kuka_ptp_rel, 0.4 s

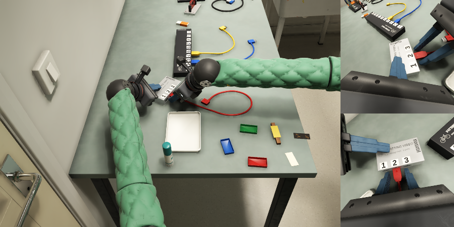R joints 53 39 -67 85 -136 49 -151, 963 -210 820, 61 22 -76, 33 -94 0, 39. L joints 49 -4 -29 49 64 -58 92, 1023 -171 843, 28 -78 -55, -91 -3 -41, 0. Torso joints 739. Camera 283 227 1580, 59 -35 -73, -59 -80 -9

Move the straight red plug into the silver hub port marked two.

R: PTP_REL {A1 0.19, A2 0.45, A3 0.09, A4 0.91, A5 0.08, A6 0.55, A7 0.31}
R: GRIP(43.7)
L: PTP_REL {A1 0.00, A2 0.23, A3 -0.06, A4 1.11, A5 -0.34, A6 -0.51, A7 0.97}
